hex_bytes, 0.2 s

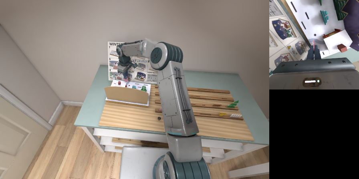R -65 636 654, 0 100 0, -50 0 -86, 3. Base. Camera 1542, 0 77 64, 100 0 0

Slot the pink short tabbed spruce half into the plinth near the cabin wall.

62090B82280680258EFFF800800800
